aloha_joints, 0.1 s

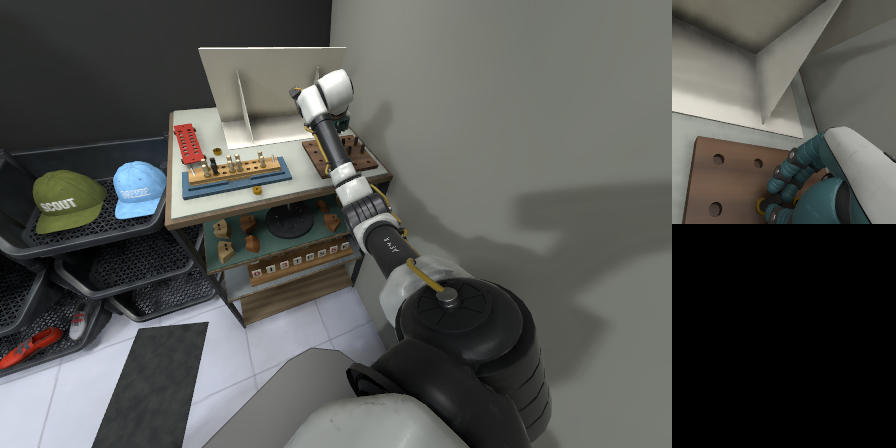R joints 55 35 74 2 -91 33, 585 -571 62, 3 -4 -100, 62 -78 5, 7, tips 15 35 125, 24 58 126, 7 57 126, -10 40 66, -22 39 59. Torso joints 244. Base. Head -46 45. Camera 109 -63 456, 40 -51 -76, -71 -70 9
[0.958, 0.602, 1.283, 0.040, -1.583, 0.574, 0.08, 0.015, 0.035, 0.125, 0.024, 0.058, 0.126, 0.007, 0.057, 0.126, -0.010, 0.040, 0.066, -0.022, 0.039, 0.059, 0.244, 0.000, 0.000, 0.000, -0.800, 0.779]

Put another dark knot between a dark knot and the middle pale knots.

[0.939, 0.603, 1.287, 0.044, -1.570, 0.584, 0.00, 0.015, 0.040, 0.125, 0.024, 0.052, 0.126, 0.007, 0.051, 0.126, -0.010, 0.040, 0.066, -0.021, 0.040, 0.059, 0.244, 0.000, 0.000, 0.000, -0.799, 0.779]
